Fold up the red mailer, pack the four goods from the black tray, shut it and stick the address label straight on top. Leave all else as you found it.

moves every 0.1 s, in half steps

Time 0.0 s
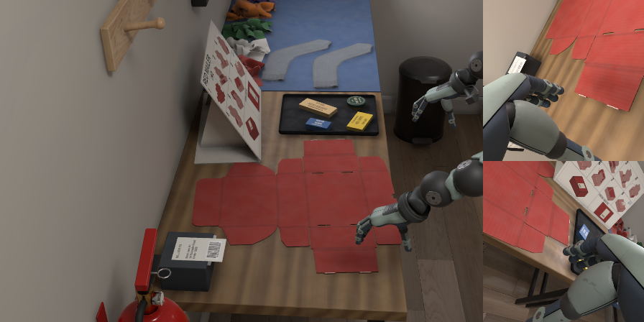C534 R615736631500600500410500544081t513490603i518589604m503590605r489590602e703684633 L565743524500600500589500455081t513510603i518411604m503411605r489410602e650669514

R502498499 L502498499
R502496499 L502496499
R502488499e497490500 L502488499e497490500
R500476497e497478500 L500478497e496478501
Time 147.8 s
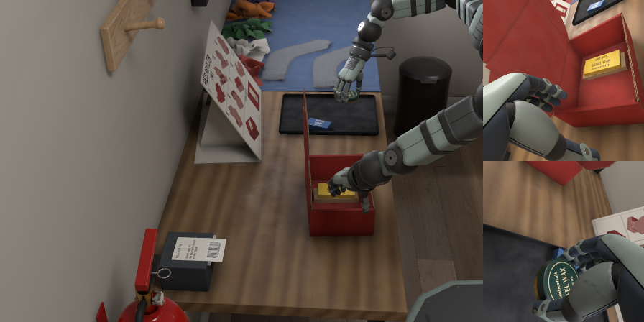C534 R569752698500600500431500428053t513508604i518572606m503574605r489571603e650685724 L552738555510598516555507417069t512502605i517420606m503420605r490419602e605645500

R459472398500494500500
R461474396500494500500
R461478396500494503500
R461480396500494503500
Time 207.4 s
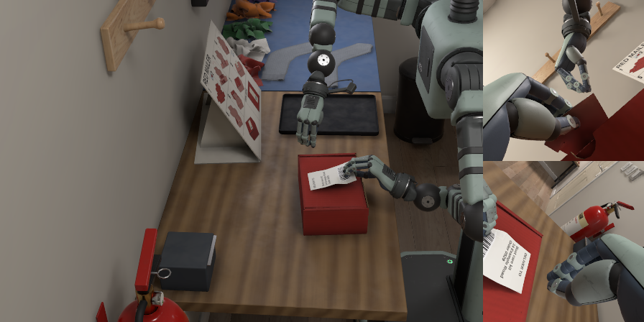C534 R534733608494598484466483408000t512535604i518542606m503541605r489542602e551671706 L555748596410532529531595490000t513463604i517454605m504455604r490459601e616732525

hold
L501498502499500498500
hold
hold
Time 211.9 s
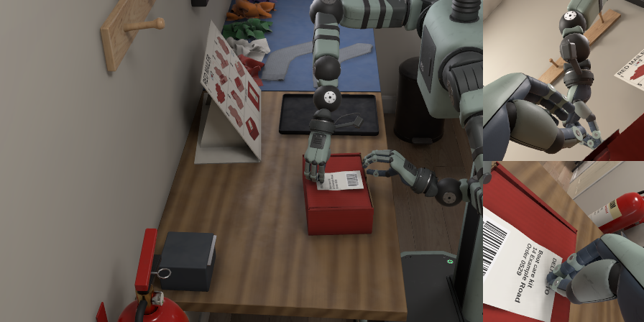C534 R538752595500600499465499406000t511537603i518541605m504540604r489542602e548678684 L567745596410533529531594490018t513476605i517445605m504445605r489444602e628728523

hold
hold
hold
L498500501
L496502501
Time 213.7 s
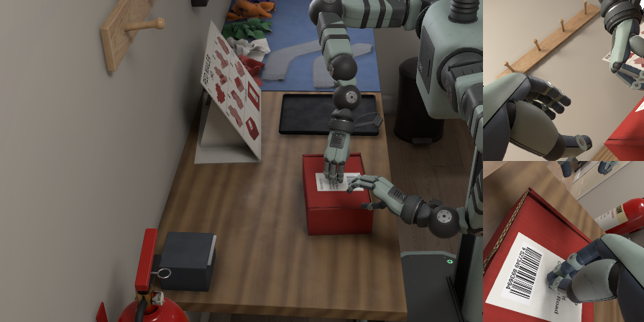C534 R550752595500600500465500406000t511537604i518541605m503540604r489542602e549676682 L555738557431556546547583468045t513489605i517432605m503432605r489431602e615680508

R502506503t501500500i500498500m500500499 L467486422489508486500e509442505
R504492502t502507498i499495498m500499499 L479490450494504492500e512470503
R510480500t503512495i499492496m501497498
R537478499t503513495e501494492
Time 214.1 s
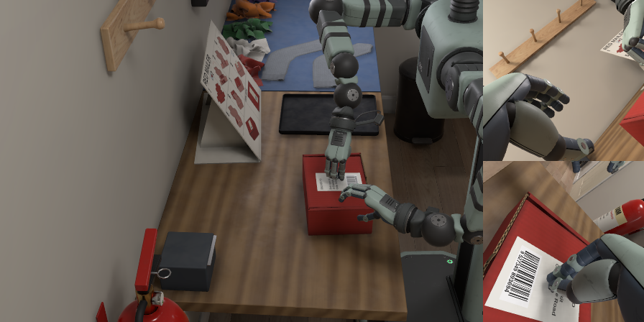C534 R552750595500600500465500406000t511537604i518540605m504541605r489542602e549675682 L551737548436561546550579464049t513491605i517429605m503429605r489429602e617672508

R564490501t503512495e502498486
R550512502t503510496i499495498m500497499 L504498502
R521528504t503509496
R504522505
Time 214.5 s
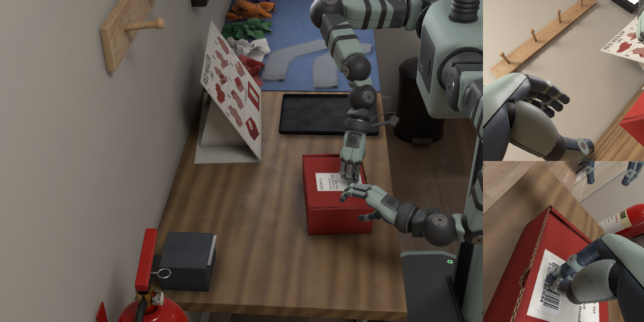C534 R560752595500600500465500406000t511537603i518540605m504541604r489542602e549676679 L552737548435561546550579465049t513492605i517429605m503429605r489429602e617672508

R499504506t503510496
R496476511498500501500t503512495i499494497m500497498
R492450519497502502500t503512496m500497499
R483444541494506502500t503501500i500504501m500506501r500508501
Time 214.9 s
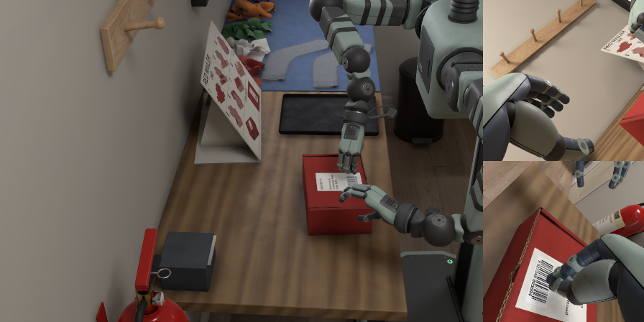C534 R558746598499600498464498407000t510537603i517539604m503542605r489542602e549673682 L552737548435561546550579465049t513492605i517429605m503429605r489429602e617672508

R475452562492508503500t502481502i501522503m499521502r499520502e503482579
R467462581489510506500t503469502i502535502m499529501r499528501
R464466591486510505500t502469501i500532500m500528500r501522500
R460472596488510504500
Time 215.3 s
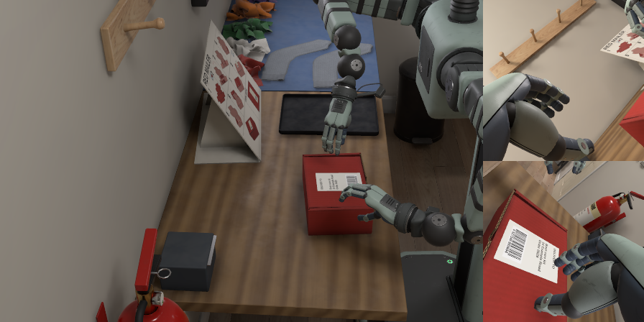C534 R550738615495599490457489410049t513509606i518570607m503571606r489569604e551670704 L552737548435561546550579464049t513492605i517429605m503429605r489429602e617672508

R462476598489512506500m501508499r501509498
R460480599488512507500t500496499i500503499e554526625
R464486594486512505500
R478494560
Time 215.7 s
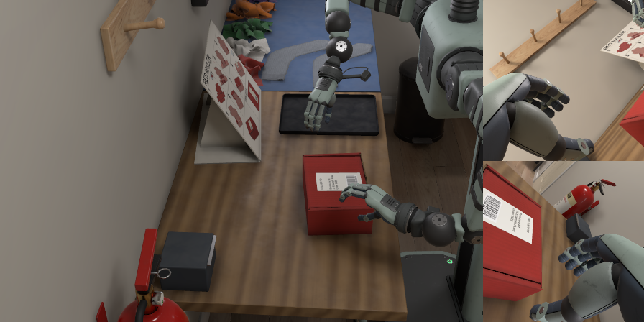C534 R541734635490598482450479416059t513503605i518575605m503576606r489576602e562674730 L552737548435561545550579464049t513492605i517429605m503429605r489429602e617672508

R493498520498502501500
hold
hold
R501498502
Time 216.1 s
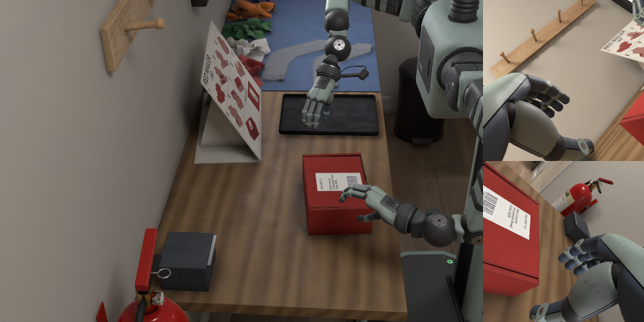C534 R541734635489598482450479416060t513503604i518575605m503576606r489576602e564674733 L552737547435561546550579465049t513492605i517429605m503429605r489429602e617672508

hold
L504496505
L506498505
L505498504
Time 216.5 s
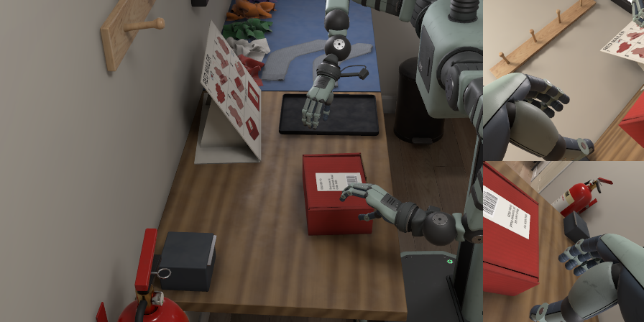C534 R541734635489598482450479416060t513503604i518575605m503576606r489576602e564674733 L552737548435561545550579465049t513492605i517429605m503429605r489429602e617672508

hold
hold
hold
hold
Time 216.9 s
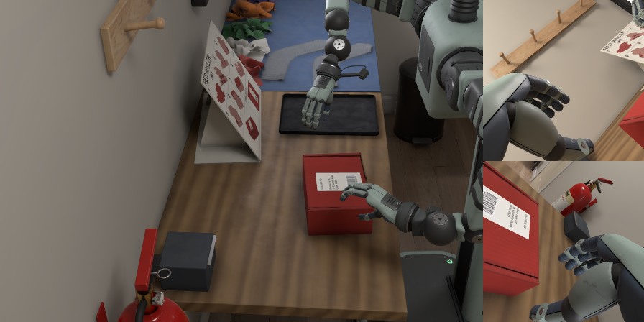C534 R541734635489598482450479416060t513503604i518575605m503576606r489576602e564674733 L552737548435561546550579465049t513492605i517429605m503429605r489429602e617672508

hold
hold
hold
hold
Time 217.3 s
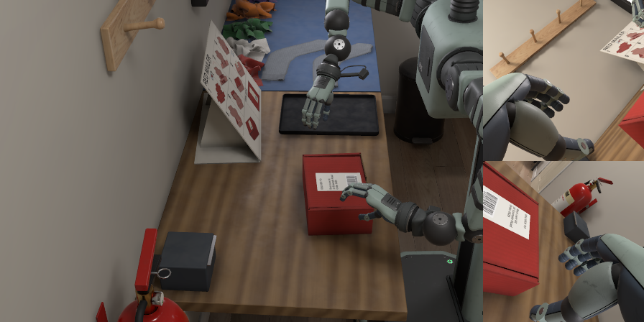C534 R541734635489598482450479416060t513503604i518575605m503576606r489576602e564674733 L552737548435561546550579465049t513492605i517429605m503429605r489429602e617672508

done
